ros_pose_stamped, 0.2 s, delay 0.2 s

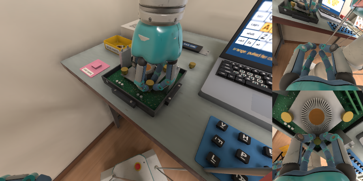R 291 -120 897, 0 0 -100, -88 -48 0, 19, tips 0 -16 122, 16 0 123, 0 16 123, -17 0 123. L 169 99 872, 19 -95 -26, -33 -31 89, 13, tips 0 14 123, 13 0 124, 0 -13 124, -13 0 123. Base. Head -21 50. Camera 148 -28 1065, 60 -23 -77, -36 -93 0
right_pose: {position: {x: 0.2910, y: -0.1195, z: 0.8971}, orientation: {x: 0.860, y: -0.510, z: 0.000, w: 0.001}}
right_gripper: {position: 0.0193}
right_thumb: {thumb_x: 0.0000, thumb_y: -0.0164, thumb_z: 0.1224}
right_index: {index_x: 0.0157, index_y: 0.0000, index_z: 0.1226}
right_middle: {middle_x: 0.0000, middle_y: 0.0163, middle_z: 0.1231}
right_ring: {ring_x: -0.0168, ring_y: 0.0000, ring_z: 0.1233}
left_pose: {position: {x: 0.1695, y: 0.0993, z: 0.8725}, orientation: {x: 0.791, y: -0.079, z: 0.176, w: 0.580}}
left_gripper: {position: 0.0134}
left_thumb: {thumb_x: 0.0000, thumb_y: 0.0135, thumb_z: 0.1232}
left_index: {index_x: 0.0135, index_y: 0.0000, index_z: 0.1235}
left_middle: {middle_x: 0.0000, middle_y: -0.0133, middle_z: 0.1237}
left_ring: {ring_x: -0.0134, ring_y: 0.0000, ring_z: 0.1232}
base: {forward: 0.0000, left: 0.0000, turn_left: 0.000}
head: {pan: -0.372, tilt: 0.873}

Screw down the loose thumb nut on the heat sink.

right_pose: {position: {x: 0.2907, y: -0.1200, z: 0.9086}, orientation: {x: 0.860, y: -0.510, z: 0.000, w: 0.001}}
right_gripper: {position: 0.0242}
right_thumb: {thumb_x: 0.0000, thumb_y: -0.0177, thumb_z: 0.1225}
right_index: {index_x: 0.0185, index_y: 0.0000, index_z: 0.1226}
right_middle: {middle_x: 0.0000, middle_y: 0.0192, middle_z: 0.1231}
right_ring: {ring_x: -0.0192, ring_y: 0.0000, ring_z: 0.1233}
left_pose: {position: {x: 0.1697, y: 0.0994, z: 0.8724}, orientation: {x: 0.791, y: -0.079, z: 0.176, w: 0.580}}
left_gripper: {position: 0.0132}
left_thumb: {thumb_x: 0.0000, thumb_y: 0.0136, thumb_z: 0.1232}
left_index: {index_x: 0.0136, index_y: 0.0000, index_z: 0.1235}
left_middle: {middle_x: 0.0000, middle_y: -0.0134, middle_z: 0.1237}
left_ring: {ring_x: -0.0135, ring_y: 0.0000, ring_z: 0.1232}
